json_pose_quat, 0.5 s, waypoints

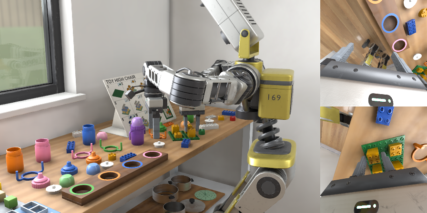R 312 -173 45, 0 0 -100, 86 51 0, 43. L 310 290 173, 0 0 -100, 50 -87 0, 110. Base. Camera -157 1414 545, 36 -90 -23, -93 -37 0
{"right": {"position": [0.312, -0.173, 0.045], "rotation": [0.000, 0.496, 0.868, 0.000], "gripper": 0.043}, "left": {"position": [0.310, 0.290, 0.173], "rotation": [0.001, -0.966, -0.260, 0.001], "gripper": 0.110}, "base": [0.000, 0.000, 0.000]}

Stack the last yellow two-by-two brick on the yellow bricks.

{"right": {"position": [0.303, -0.229, 0.086], "rotation": [0.001, 0.508, 0.861, 0.000]}, "left": {"position": [0.310, 0.290, 0.172]}}
